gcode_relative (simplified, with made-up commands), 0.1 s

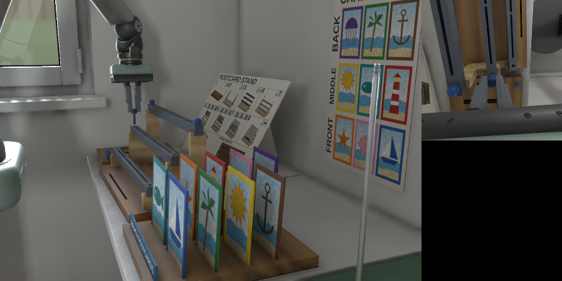R 430 178 184, 0 -14 -99, -100 -5 0, 12. Base. Camera 226 -974 348, 35 91 -22, 93 -35 0

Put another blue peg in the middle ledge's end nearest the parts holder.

G91 G1 X0.8 Y-0.5 Z-3.0 A0.0 B0.0 C0.0 S0.0
